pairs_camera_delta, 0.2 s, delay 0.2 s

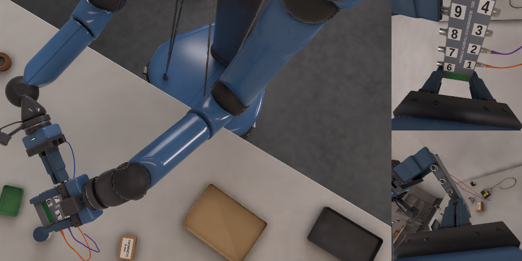R -329 113 1009, 38 92 6, -77 28 57, 8. L -330 181 908, -89 35 28, 38 92 6, 60. Base. Camera 1326, 0 -14 -99

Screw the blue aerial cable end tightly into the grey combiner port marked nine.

R: position x=+1 y=-1 z=-1 rotation rx=+0.0 ry=+0.0 rz=+0.1 grip=+12 | L: position x=+1 y=-1 z=-1 rotation rx=+0.1 ry=+0.1 rz=+0.1 grip=-10 | base forward=+0 left=+0 turn_left=+0.0
